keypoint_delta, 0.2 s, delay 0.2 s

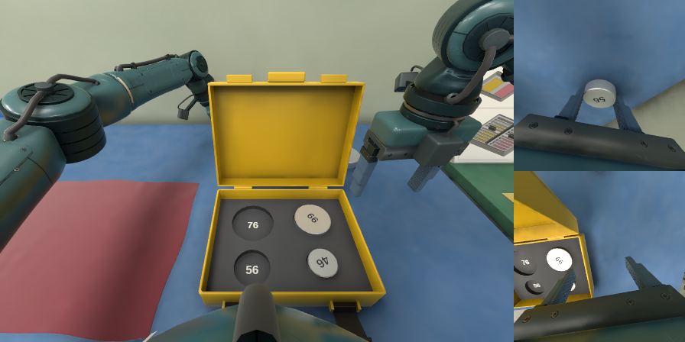R 209 244 237, 0 100 1, 99 0 10, 90. L -69 340 551, 40 91 11, -25 0 97, 54. Base. Head 0 42. Camera 1183, 0 67 74, 100 0 0

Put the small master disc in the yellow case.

R572492550493501489509499510 L499466499502500490497500509 B500500500 E500500
